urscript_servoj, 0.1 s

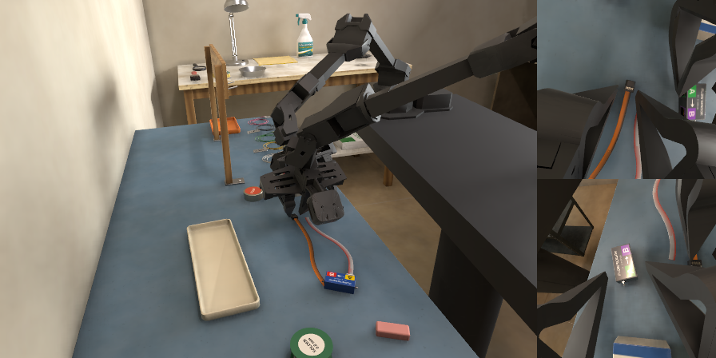R joints 44 56 55 48 65 85, 399 41 22, -33 61 -72, 88 48 0, 46. L joints 38 38 81 18 45 130, 466 93 23, 9 -35 -93, -97 -22 -1, 22. Camera 564 725 418, -7 -89 -45, -99 10 -4
servoj([0.7610, 0.9761, 0.9671, 0.8338, 1.1259, 1.4807]) # right
rq_move(77) # right
servoj([0.6651, 0.6659, 1.4147, 0.3210, 0.7889, 2.2624]) # left
rq_move(170) # left

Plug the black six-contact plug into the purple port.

servoj([0.7615, 0.9871, 0.9672, 0.8386, 1.1185, 1.4781]) # right
servoj([0.6662, 0.6687, 1.4163, 0.3226, 0.7832, 2.2622]) # left
rq_move(168) # left
